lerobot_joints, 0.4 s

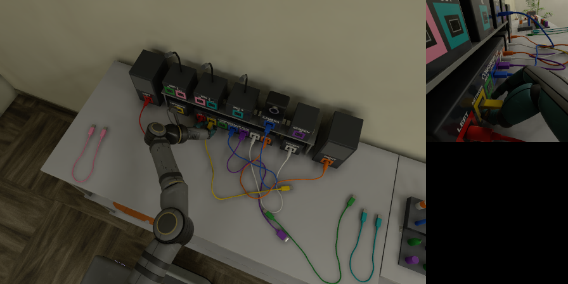R joints -164 -84 -106 62 41 -88 -12, 708 21 34, 80 -11 -58, -13 -99 1, 12, tips 13 22 104, 13 56 105, 5 37 59. Torso joints 493. Base. Camera 236 -194 1000, 39 17 -91, 37 -93 -1
{"j1.pos": -164.0, "j2.pos": -83.7, "j3.pos": -106.3, "j4.pos": 61.8, "j5.pos": 41.2, "j6.pos": -88.5, "j7.pos": -11.9, "grip.pos": 15, "thumb_x.pos": 13.0, "thumb_y.pos": 22.1, "thumb_z.pos": 104.4, "index_x.pos": 13.1, "index_y.pos": 56.0, "index_z.pos": 105.0, "middle_x.pos": 5.3, "middle_y.pos": 37.3, "middle_z.pos": 58.7, "t1.pos": 493.5, "forward.pos": 0.0, "left.pos": 0.0, "turn_left.pos": 0.0}

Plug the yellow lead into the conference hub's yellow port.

{"j1.pos": -162.0, "j2.pos": -82.8, "j3.pos": -105.8, "j4.pos": 65.0, "j5.pos": 42.4, "j6.pos": -88.4, "j7.pos": -13.0, "grip.pos": 14, "thumb_x.pos": 12.7, "thumb_y.pos": 22.3, "thumb_z.pos": 104.4, "index_x.pos": 13.1, "index_y.pos": 56.4, "index_z.pos": 105.5, "middle_x.pos": 5.2, "middle_y.pos": 37.0, "middle_z.pos": 62.0, "t1.pos": 493.8, "forward.pos": -0.1, "left.pos": 0.1, "turn_left.pos": 0.0}
